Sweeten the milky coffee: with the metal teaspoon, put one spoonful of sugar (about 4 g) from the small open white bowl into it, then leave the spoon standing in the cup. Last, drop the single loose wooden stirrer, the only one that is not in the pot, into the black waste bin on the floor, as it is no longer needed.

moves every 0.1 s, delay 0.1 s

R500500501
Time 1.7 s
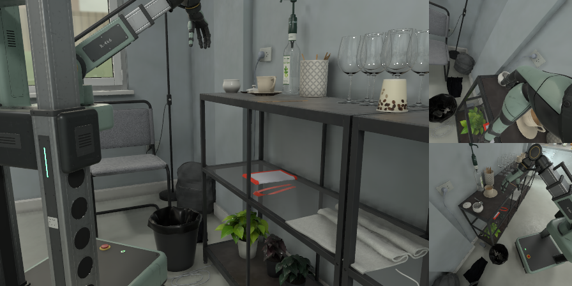C511 R485470627500600500537500593096t515488623i521606624m504606625r487607622e459433593

Rm500498500
Ri498500500m500481499r500489501
Ri496500500m500456485r500458494
Ri495500500m502445462r502437467
Rm502459456r503450448
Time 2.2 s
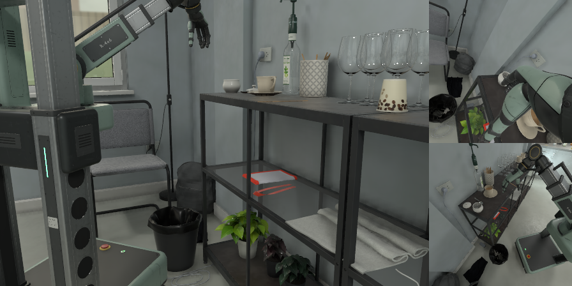C511 R485470627500600500537500593086t515488623i518605624m504572617r487577620e459434593

Ri498500500m502483469
Rr501496479
Rm500499494r500499493
Ri499500500m500500496r500500495
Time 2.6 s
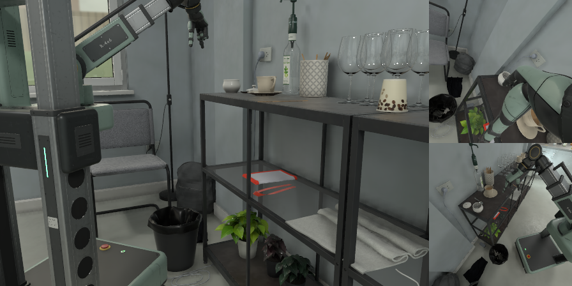C511 R485470627500600500537500593072t515488623i516605624m506544578r490540570e459434593

R507502504500499500500t500503501i500496501m500500497
R519507511499496499500t500507501i500493501r500501498
R535515520499493498500t500510501i500491501
R551523529499490496500t500511500i500490500
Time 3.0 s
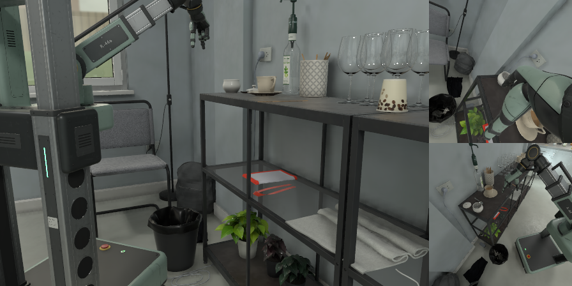C511 R488471628500600500535500594064t515493624i515599625m506544575r490540566e461434594

R562529535499488495500t500509499i500490496
R568532539499487494500t500509494i500490491
R571533540499487494500t500511488i500490487
R571534541499487494500t501511484i501491486
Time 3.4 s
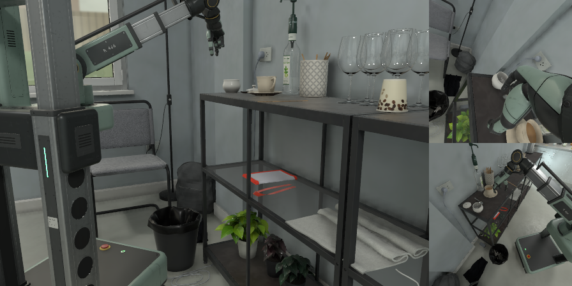C511 R506480638505600499523500597043t515506621i515585619m506544575r490540566e477439602

R571534541500487494500t501510488i501491491
R571535541500486493500t500509493i501491496
R571535541500486493500t500510498i501490500
R571535540500486493500t501510499i501493500
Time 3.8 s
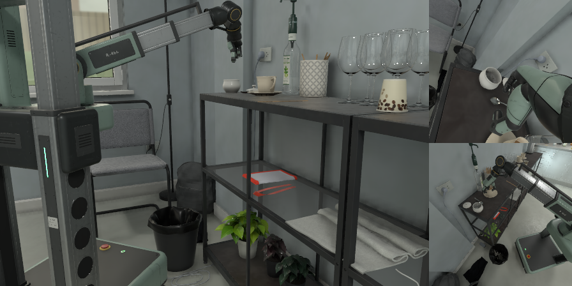C511 R528490651511599499509500600024t516519607i517573608m506544575r490540566e499447613

R570535540500487493500t501509500i500495500
R569535539500487493500t500501500i500498499
R561536535500489494500t500502498i502491496m500500497r500500498
R550538528500492496500t500496500i500498500m501500500r500500501
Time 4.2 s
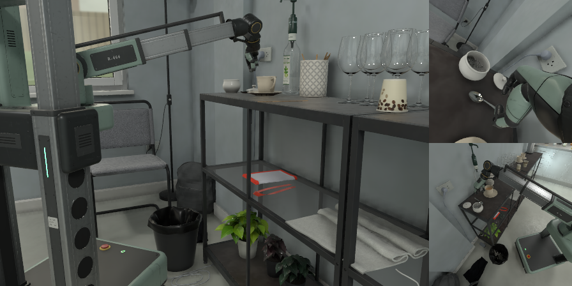C511 R550501663517598501495500600013t517527607i517566607m506544574r490540566e521455625

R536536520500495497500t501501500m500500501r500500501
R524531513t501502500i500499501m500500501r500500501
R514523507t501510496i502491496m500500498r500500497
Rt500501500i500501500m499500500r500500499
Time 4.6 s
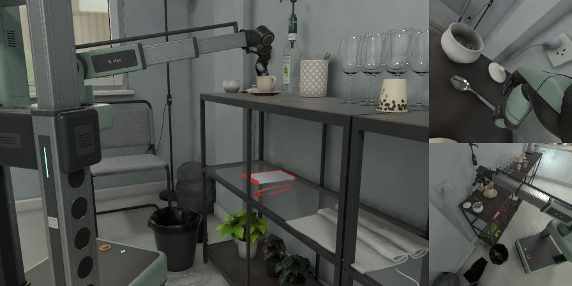C511 R562512670520598502489500599009t518529606i518563607m506544574r490540566e535465632

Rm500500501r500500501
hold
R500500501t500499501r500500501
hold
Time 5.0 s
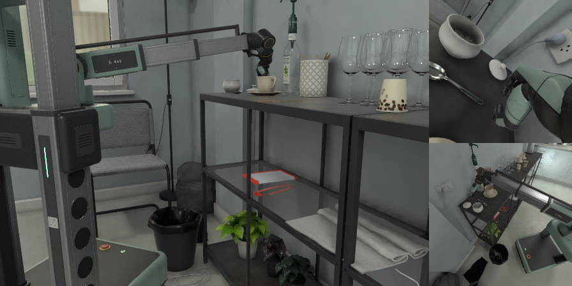C511 R563515670521598502489500599010t518529606i518565607m506544574r490540566e536468632

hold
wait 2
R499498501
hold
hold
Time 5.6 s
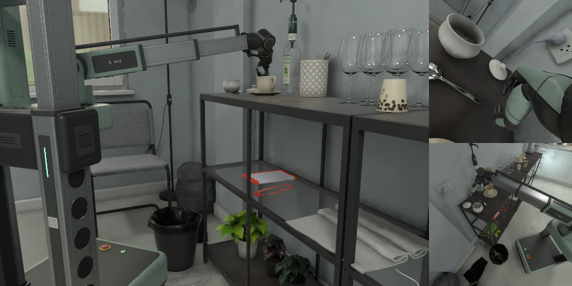C511 R563515670521598502489500599009t518530606i518565607m506544574r490540566e536468632

hold
R499500500500500501500
R492505498499498505500
R483511495498495510500
R474517492497492515500
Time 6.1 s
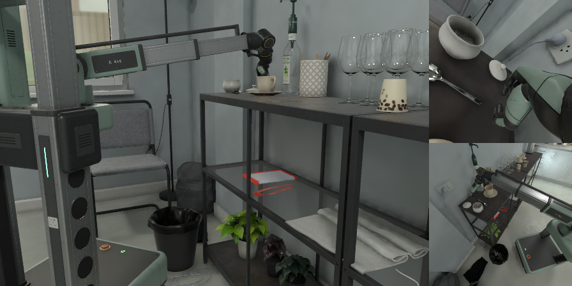C511 R562515670520598502489500599009t518530606i518565607m506544574r490540566e536468632

R471520491497491517500
R476521493498493514500
R485520496499495510500
R492517498
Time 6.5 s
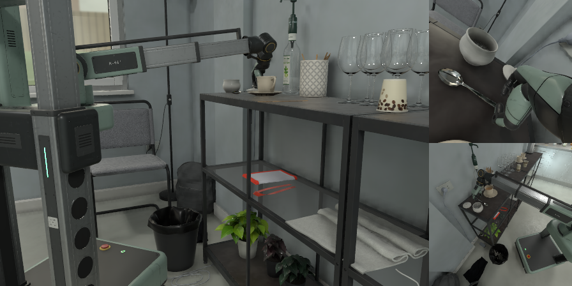C511 R554520668504600500481500598010t518530606i518565607m506544574r490540566e538472632

R497514500
hold
hold
hold
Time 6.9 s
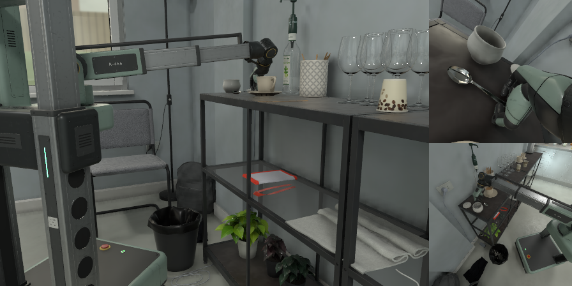C511 R552525667500600500478500598009t518530606i518565607m506544574r490540566e538477631

Rt500502500i500499501
Rt500505500i500496501
hold
R500502500i501496500
Ri501495500
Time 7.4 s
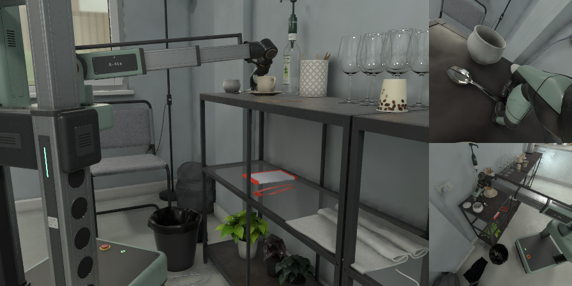C511 R552525667500600500478500598004t518534606i518562607m506544574r490540566e538477631

Rt500501500
Rt500501500i500496501
Rt500502500i500496501
Rt500503500i500496501
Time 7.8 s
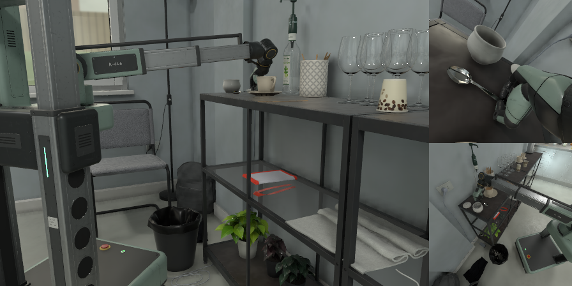C511 R552525667500600500478499598000t518535606i519558607m506544574r490540566e538477631

Rt500503500i500496500
Rt500499500i500499500
Rt500501498i500498498m500500498r500500498
Rt500502498m500500497r500500497
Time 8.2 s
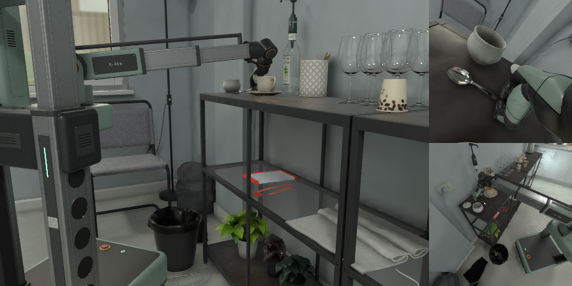C511 R552525667500600500478499598000t518536607i519555608m506543574r490540566e538477631

Rt500503498i500497499m500500497r500500497
Rm500500497r500500497
Rm500500497r500500497
Rm500500497r500500497
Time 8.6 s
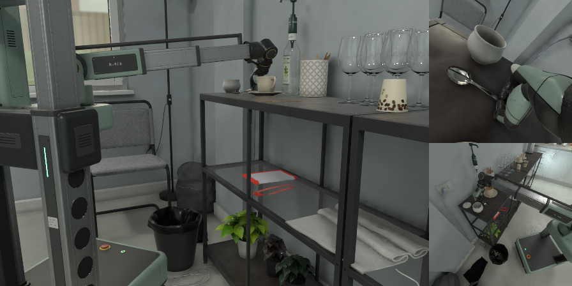C511 R552525667500600500478500598000t518536606i519555606m507544571r490540563e538477631

Rm500500497r500500497
hold
R500501500m500500497r500501498
R500498499499501500500
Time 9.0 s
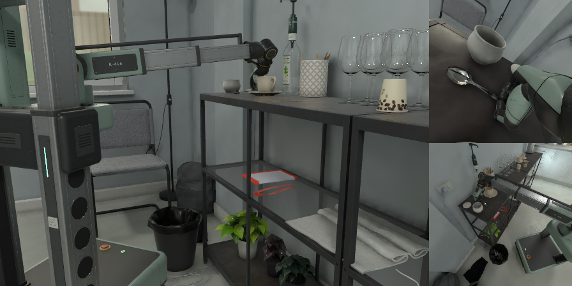C511 R552525667500600500478500598000t518536606i519555606m507544567r490540559e538477631

R497494498499503500500
R486492494500511500500m500501499r500501499
R473492491500521499500
R463494487500529499500
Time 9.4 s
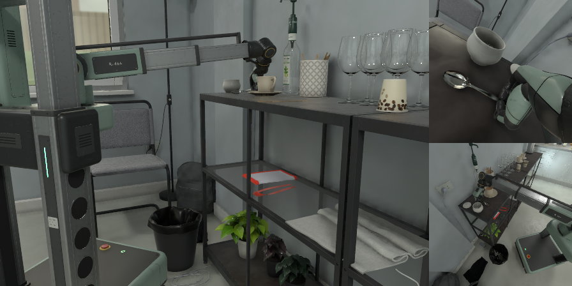C511 R550524666499600500484500599000t517536606i519554607m507544565r490542557e537476631

R459497485500534499500
R460498484500536500500
R462499483500537500500t501504499
R465499483500537500500
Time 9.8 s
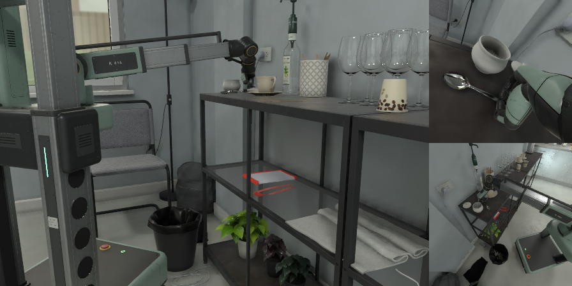C511 R538523662500600500519500598000t517536606i519554607m507545564r490542557e517475625

R467499482500537499500
R470499482500537499500
R472499482500537499500
R473499483500538499500
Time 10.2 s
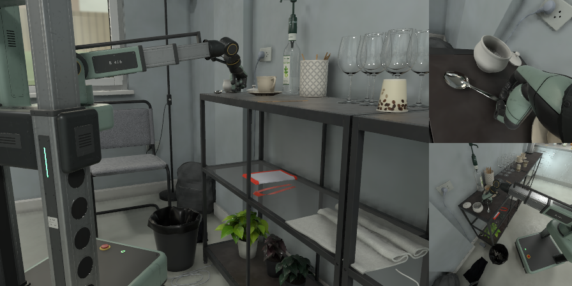C511 R528523656500600500555501583000t517536607i519554607m507545564r490542557e496476621

R474499483500538500500t501505497
R474499485500537500500
R475499485500537500500
R475500486500537499500
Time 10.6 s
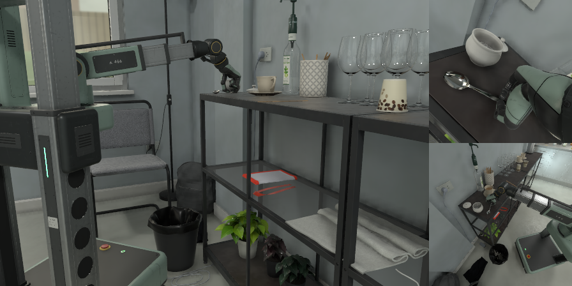C511 R520523651499600500584500555000t517537607i519554607m507545564r490542557e480476620

R475500487500538499500
R475500488499538499500
R475499490499538500500
R476499491499537500500
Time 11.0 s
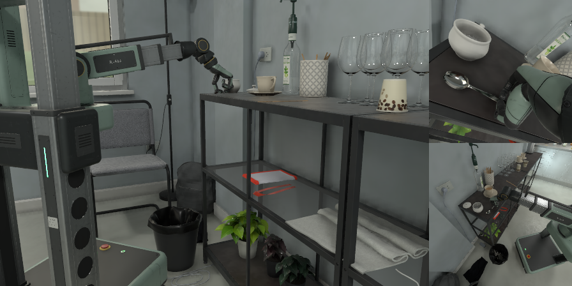C511 R512523646500600500598500518000t517537607i519554607m507545564r490542557e467476623

R477499492500537500500
R477500494500537500500
R478500495499538500500
R479500497499538501500
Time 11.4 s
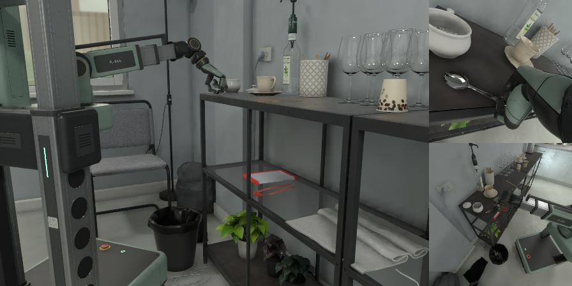C511 R505523644500600501598500479000t517537607i519554607m507545564r490542557e459476629

R480500498499538501500
R481500499499537501500
R482501500499536500500
R483502500499534501500
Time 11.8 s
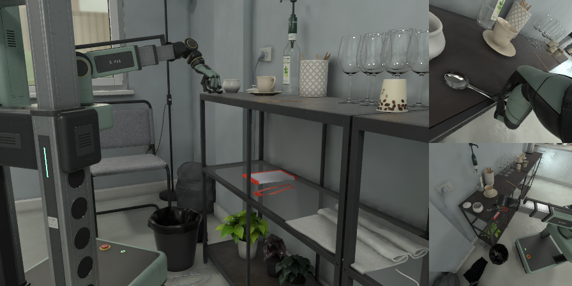C511 R499523643500600500582500443000t517537607i519554607m507545564r490542557e456476637

R485503501499531501500
R488505501500525501500
R492506502500518501500
R495505501500511501500
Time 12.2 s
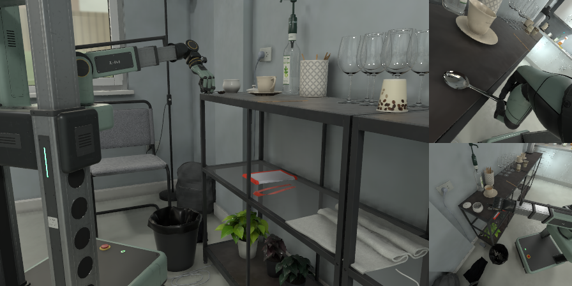C511 R494524642501600500560500420000t517537607i519554607m507545564r490542557e457477644

hold
Ri500498501
hold
hold
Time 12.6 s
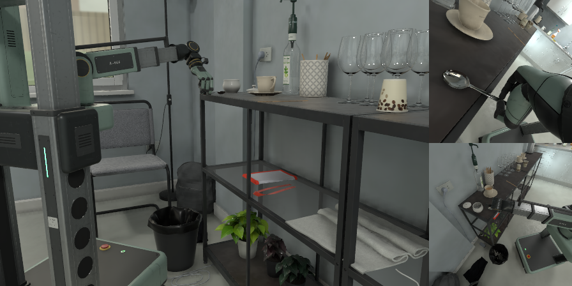C511 R494525643500600500554500416000t517537606i519554608m507545564r490542557e458478646

hold
hold
Ri501497498
Rt501502499i501498499
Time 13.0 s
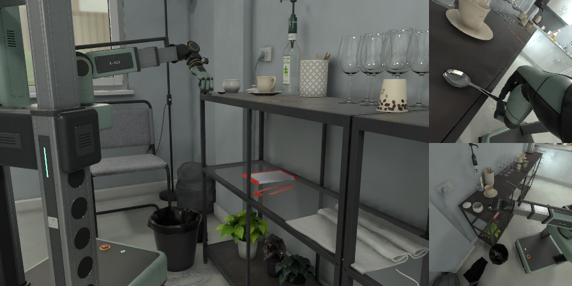C511 R494525643500600500554500416000t517537606i519555609m507545564r490542557e458478646

Rt500500501i499500500
Rt500499500i500501500
Ri500501500
Rt500499499i500502500
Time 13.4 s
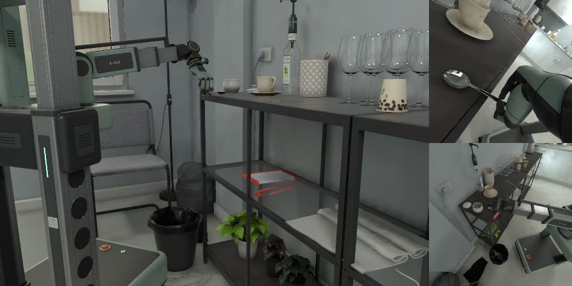C511 R494525643500600500554500416000t517536607i519555609m507545564r490542557e458478646

Rt500497500i499504500m500500502r500500501
Rt500494502i499507500m500499504r500499503
Rt500492501i499508499m500499505r500499505
Rt500495500m500500506r500499506
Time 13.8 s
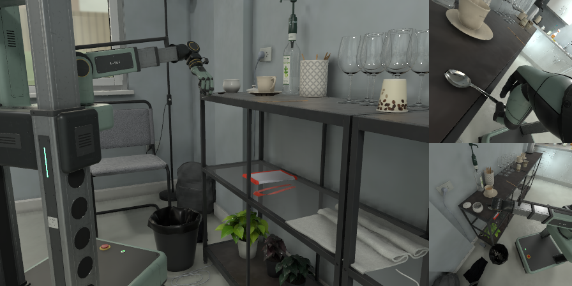C511 R494525643500600500554500416006t517532608i518561609m507544567r490541559e458478646

Rt500499499m500500505r500499505
hold
Rm500500502r500500502
R500498500r500500501
R500495500
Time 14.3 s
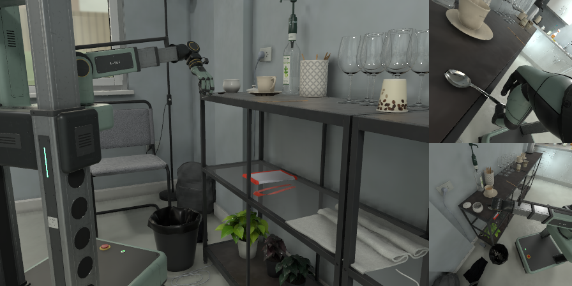C511 R494525643500600500554500416010t517529607i518565608m507544573r490540565e458478646

R499489500
R498480499
R496473499
R494468498
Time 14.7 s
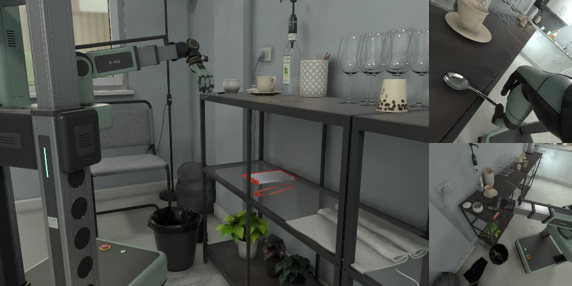C511 R493521642500600500554500416010t517529607i518565608m507544574r490540566e458476646

R493471498
hold
hold
hold
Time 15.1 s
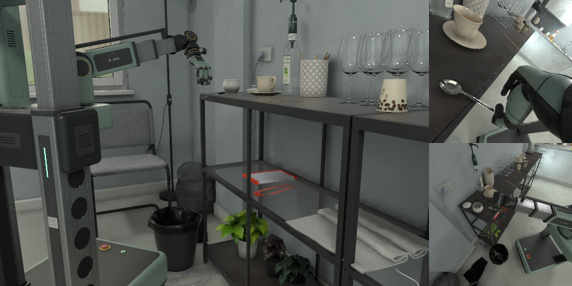C511 R491513642500600500554500416010t517529607i518565608m507544574r490540566e456468645

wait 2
Rt500499501i500501502m499500501
Rt501493509i499509511m499501512
Rt501481516i499523517m498513534
Rt500467515i502533513m498543547
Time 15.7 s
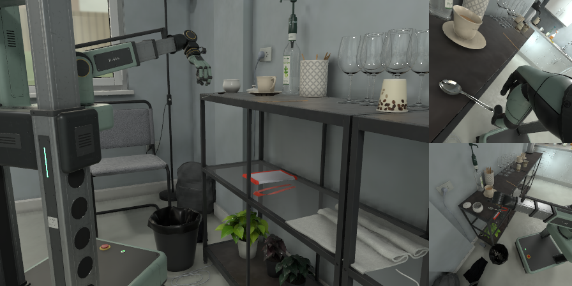C511 R491513642500600500554500416018t518525612i517572616m506544582r490540566e456468645

Rt499470508i505529504m501557537
Rt498478500i506513500m501542516
Rt497490498i505506499m502524501
Rt498495499m501510499
